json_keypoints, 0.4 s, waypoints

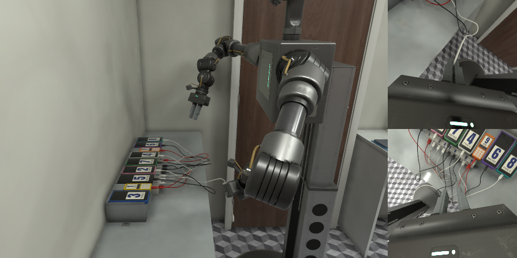R 431 -282 1074, 30 34 -89, 76 -65 0, 22. L 263 169 904, 34 -59 -73, -87 -50 0, 3. Base. Camera 346 1080 1502, 6 -94 -34, -100 -6 0
{"right": {"points": [395.3, -322.7, 1181.1, 415.3, -268.3, 1074.0, 447.0, -295.7, 1074.1]}, "left": {"points": [222.0, 240.1, 991.9, 253.0, 163.5, 904.1, 272.5, 174.7, 904.1]}, "base": [0.0, 0.0, 0.000]}

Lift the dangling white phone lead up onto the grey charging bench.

{"right": {"points": [395.7, -322.8, 1181.1, 415.7, -268.3, 1074.0, 447.3, -295.7, 1074.1]}, "left": {"points": [284.4, 280.5, 1043.6, 301.1, 223.0, 939.1, 319.0, 231.8, 939.0]}, "base": [0.1, 0.0, 0.001]}
